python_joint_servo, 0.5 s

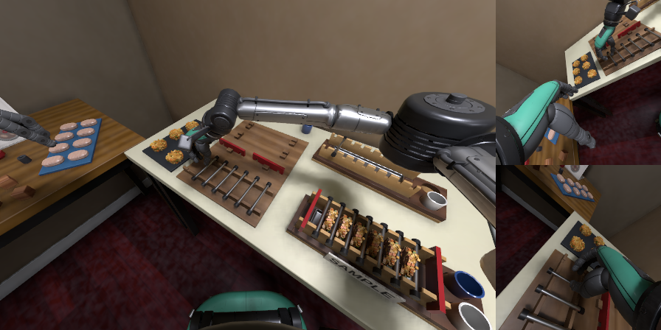R joints 95 17 -93 92 71 -52 26, 500 125 57, 1 0 -100, 57 82 1, 17, tips 15 31 125, 24 63 125, 7 63 126, -10 40 66, -21 39 60. L joints 70 124 -48 126 125 -60 -20, 346 395 220, 0 -1 -100, -90 43 0, 96, tips 15 12 123, 21 -106 124, 4 -106 125, -13 -107 122, -28 -104 102. Torso joints 233. Base. Camera 144 -2 423, 67 -2 -74, -3 -100 0
right.servo_j([1.657, 0.296, -1.622, 1.601, 1.247, -0.902, 0.450])
right.gripper.move(0.017)
right.move_thumb(0.015, 0.031, 0.125)
right.move_index(0.024, 0.063, 0.125)
right.move_middle(0.007, 0.063, 0.126)
right.move_ring(-0.010, 0.040, 0.066)
right.move_little(-0.021, 0.039, 0.060)
left.servo_j([1.221, 2.156, -0.844, 2.194, 2.174, -1.043, -0.342])
left.gripper.move(0.096)
left.move_thumb(0.015, 0.012, 0.123)
left.move_index(0.021, -0.106, 0.124)
left.move_middle(0.004, -0.106, 0.125)
left.move_ring(-0.013, -0.107, 0.122)
left.move_little(-0.028, -0.104, 0.102)
torso.move(0.233)
base.move(0.000, 0.000, 0.000)

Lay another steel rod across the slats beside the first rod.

right.servo_j([1.640, 0.314, -1.667, 1.627, 1.207, -0.868, 0.480])
right.move_thumb(0.015, 0.030, 0.125)
right.move_little(-0.021, 0.039, 0.059)
left.servo_j([1.222, 2.157, -0.842, 2.194, 2.175, -1.045, -0.342])
